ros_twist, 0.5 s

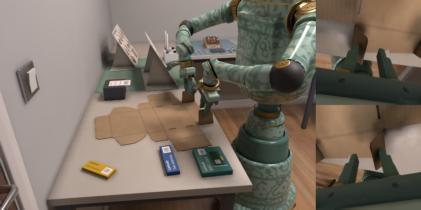R 381 -98 868, -1 32 -95, 1 -95 -32, 41. L 379 92 868, -1 -33 -95, 1 -95 33, 36. Base. Camera 781 1019 1370, -19 -88 -43, -97 23 -4

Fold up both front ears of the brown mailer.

right_twist: {linear: {x: -0.001, y: 0.078, z: -0.065}, angular: {x: 0.16, y: 0.00, z: 0.00}}
right_gripper: {position: 0.036}
left_twist: {linear: {x: 0.001, y: -0.079, z: -0.066}, angular: {x: -0.17, y: 0.00, z: 0.00}}
left_gripper: {position: 0.036}
cmd_vel: {linear: {x: 0.000, y: 0.000}, angular: {z: 0.000}}
